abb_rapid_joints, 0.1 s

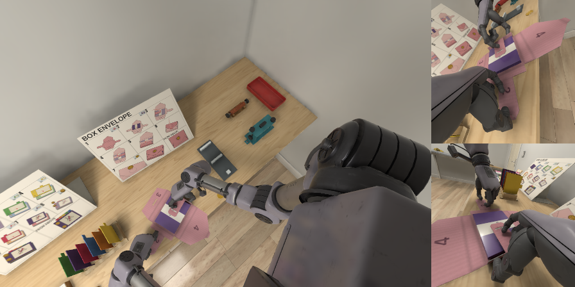R joints 1 -8 70 41 -59 -57, 363 -51 818, -22 31 -92, 71 70 7, 37, tips 15 11 115, 24 82 116, 5 43 74, -11 40 66, -27 38 59. L joints 5 -3 67 32 -64 -85, 391 163 800, 0 7 -100, -30 95 7, 17, tips 15 -24 109, 23 -69 109, 5 -43 74, -11 -40 66, -27 -38 59. Torso joints 760. Base. Camera 188 -50 1768, 18 -33 -93, -87 -49 0
T_ROB_R: MoveAbsJ [0.6,-8.3,69.5,40.7,-59.4,-56.7], vmax, fine, tool0;
T_ROB_R: g_MoveTo 36.8;
T_ROB_R: Set_thumb [14.5,10.7,114.7];
T_ROB_R: Set_index [23.9,82.0,116.3];
T_ROB_R: Set_middle [5.0,43.1,73.9];
T_ROB_R: Set_ring [-11.3,39.9,65.8];
T_ROB_R: Set_little [-27.0,37.5,59.4];
T_ROB_L: MoveAbsJ [5.0,-2.6,66.6,31.9,-63.5,-85.3], vmax, fine, tool0;
T_ROB_L: g_MoveTo 17.2;
T_ROB_L: Set_thumb [15.4,-23.7,108.6];
T_ROB_L: Set_index [22.9,-68.6,109.2];
T_ROB_L: Set_middle [5.0,-43.3,73.8];
T_ROB_L: Set_ring [-11.3,-40.1,65.8];
T_ROB_L: Set_little [-27.1,-37.8,59.2];
Set_torso [759.7];
Set_base [0.0,0.0,0.0];

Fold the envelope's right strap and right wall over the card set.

T_ROB_R: MoveAbsJ [0.5,-7.1,68.3,45.7,-57.7,-60.8], vmax, fine, tool0;
T_ROB_R: g_MoveTo 36.3;
T_ROB_R: Set_thumb [14.6,11.3,114.7];
T_ROB_R: Set_index [24.1,82.5,116.2];
T_ROB_R: Set_middle [5.0,43.4,73.3];
T_ROB_R: Set_ring [-11.5,39.9,65.9];
T_ROB_R: Set_little [-27.2,37.5,59.2];
T_ROB_L: MoveAbsJ [5.2,-2.2,66.0,33.2,-63.5,-85.7], vmax, fine, tool0;
T_ROB_L: g_MoveTo 18.5;
T_ROB_L: Set_thumb [15.4,-23.5,107.8];
T_ROB_L: Set_index [22.9,-70.6,111.2];
T_ROB_L: Set_middle [5.0,-43.3,73.9];
T_ROB_L: Set_ring [-11.4,-40.1,65.9];
T_ROB_L: Set_little [-27.1,-37.8,59.3];
Set_base [0.1,0.2,0.0];
